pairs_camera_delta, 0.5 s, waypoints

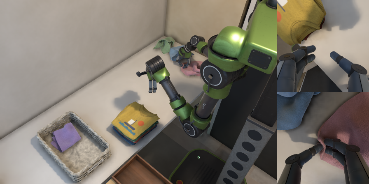R 321 -190 1883, 1 70 71, 94 23 -24, 2, tips 0 -9 142, 12 11 144, -12 10 144. L 73 -27 1476, -1 69 72, -12 -72 69, 34, tips 0 26 145, 12 -25 147, -12 -25 146. Base. Camera 2050, 1 -70 -72

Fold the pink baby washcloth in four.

R: position x=+1 y=-12 z=-14 rotation rx=+0.1 ry=+0.0 rz=-0.1 grip=-2 thumb thumb_x=+0 thumb_y=+23 thumb_z=-13 index index_x=+0 index_y=-21 index_z=-9 middle middle_x=+0 middle_y=-20 middle_z=-9 | L: position x=+0 y=+0 z=+0 grip=+1 thumb thumb_x=+0 thumb_y=+0 thumb_z=+0 index index_x=+0 index_y=+0 index_z=+0 middle middle_x=+0 middle_y=+0 middle_z=+0 | base forward=+0 left=+0 turn_left=+0.0
